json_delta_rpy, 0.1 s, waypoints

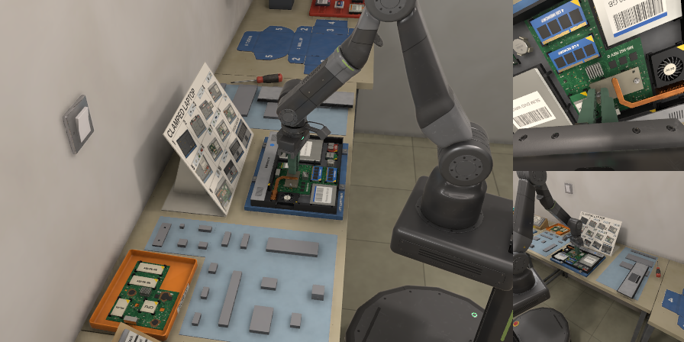R 479 54 846, 0 0 -100, -4 100 0, 7. Base. Camera -28 1139 1744, 40 -69 -60, -87 -48 -2

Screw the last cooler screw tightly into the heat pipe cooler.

{"arm": {"position": {"x": 0.6, "y": -0.2, "z": -0.1}, "rotation": {"roll": -0.2, "pitch": -0.1, "yaw": -28.0}, "grip": 0.00}, "base": {"forward": 0.0, "left": 0.2, "turn_left": 0.0}}
